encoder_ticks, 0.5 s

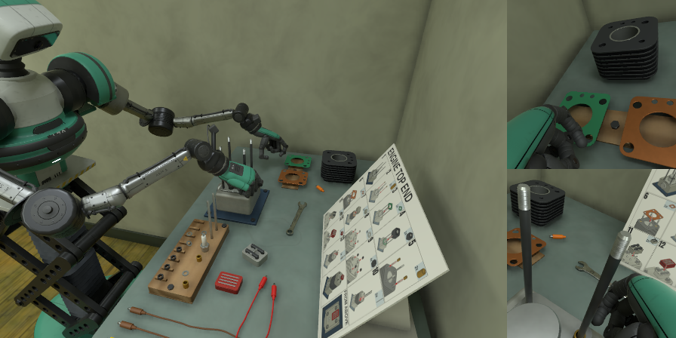R joints 62 2 -57 71 33 -63 53, 592 147 91, -7 37 -93, 98 17 0, 11, tips 18 28 107, 17 65 108, 6 43 74, -10 40 66, -22 39 60. L joints 33 41 -7 80 30 -64 45, 622 440 52, 20 -24 -95, -78 -63 0, 29, tips 16 -17 107, 16 -77 108, 6 -43 75, -10 -40 66, -21 -39 59. Torso joints 247. Base. Camera 816 -555 582, -23 84 -49, 96 26 -1
2757,2067,1400,2858,2424,1333,2648,11,18,28,107,17,65,108,6,43,74,-10,40,66,-22,39,60,2425,2511,1963,2957,2390,1315,2562,29,16,-17,107,16,-77,108,6,-43,75,-10,-40,66,-21,-39,59,247,0,0,2048

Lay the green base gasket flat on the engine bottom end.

2757,2067,1400,2858,2424,1333,2647,12,18,28,107,17,65,108,6,43,75,-10,40,66,-22,39,60,2537,2466,1936,2786,2339,1364,2569,29,16,-16,107,16,-77,108,6,-43,75,-10,-41,66,-21,-39,59,247,0,0,2048
